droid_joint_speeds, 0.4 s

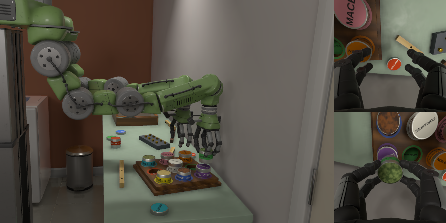R joints -1 29 51 28 127 137 23, 641 -192 124, 0 -1 -100, -26 96 -1, 35, tips 19 -25 146, 18 26 146, -18 26 146, -18 -26 146. L joints -21 26 57 20 43 -134 -11, 595 29 102, -2 12 -99, -17 98 13, 72, tips 19 41 146, 18 -47 148, -18 -47 148, -18 41 147. Torso joints 725. Base. Camera 227 -1262 515, 22 95 -21, 97 -22 4

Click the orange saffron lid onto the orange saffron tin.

[-0.25, -0.20, 0.14, 0.09, -0.04, 0.07, 0.41, 0.84, 0.000, 0.000, 0.000, 0.003, 0.002, 0.002, 0.003, -0.001, 0.002, 0.003, -0.001, 0.002, 0.43, -0.41, 0.30, 0.30, 0.23, -0.21, -0.27, 0.47, 0.000, 0.000, 0.000, 0.000, 0.005, -0.002, 0.000, 0.007, -0.002, 0.000, 0.000, 0.000, 0.002, -0.001, 0.000, -0.001]
